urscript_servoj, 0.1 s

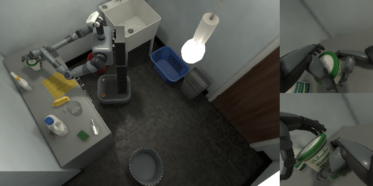R joints 43 21 -40 65 84 -13 38, 750 32 54, 15 96 -25, 99 -15 1, 89, tips 16 -6 124, 29 103 125, 6 97 125, -17 95 121. L joints 59 19 -39 70 32 -70 30, 744 31 121, 5 0 -100, -96 27 -5, 96, tips 17 31 110, 31 -124 112, 6 -125 113, -20 -124 109. Torso joints 656. Base. Camera -124 1089 1711, -9 -39 -92, -100 7 7
servoj([0.7564, 0.3632, -0.6905, 1.1298, 1.4650, -0.2309, 0.6695]) # right
rq_move(18) # right
set_thumb([0.016, -0.006, 0.124]) # right
set_index([0.029, 0.103, 0.125]) # right
set_middle([0.006, 0.097, 0.125]) # right
set_ring([-0.017, 0.095, 0.121]) # right
servoj([1.0298, 0.3347, -0.6774, 1.2200, 0.5556, -1.2186, 0.5199]) # left
rq_move(0) # left
set_thumb([0.017, 0.031, 0.110]) # left
set_index([0.031, -0.124, 0.112]) # left
set_middle([0.006, -0.125, 0.113]) # left
set_ring([-0.020, -0.124, 0.109]) # left
set_torso([0.656])
set_base([0.000, 0.000, 0.0000])

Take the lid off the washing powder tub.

servoj([0.7566, 0.3625, -0.6912, 1.1284, 1.4647, -0.2306, 0.6675]) # right
rq_move(56) # right
set_thumb([0.018, 0.033, 0.125]) # right
set_index([0.027, 0.080, 0.128]) # right
set_middle([0.006, 0.080, 0.124]) # right
set_ring([-0.017, 0.092, 0.122]) # right
servoj([1.0302, 0.3345, -0.6774, 1.2191, 0.5559, -1.2182, 0.5196]) # left
set_index([0.031, -0.124, 0.111]) # left
set_ring([-0.020, -0.125, 0.109]) # left
set_base([0.000, 0.000, 0.0001])
